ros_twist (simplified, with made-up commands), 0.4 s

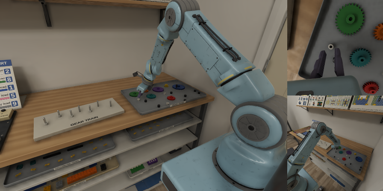R 665 36 49, 31 24 -92, 63 -78 0, 24. Camera -67 413 455, 79 -42 -45, -47 -88 1

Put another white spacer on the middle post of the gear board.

twist: {linear: {x: 0.012, y: 0.021, z: -0.055}, angular: {x: 0.00, y: 0.00, z: 0.00}}
gripper: {position: 0.024}
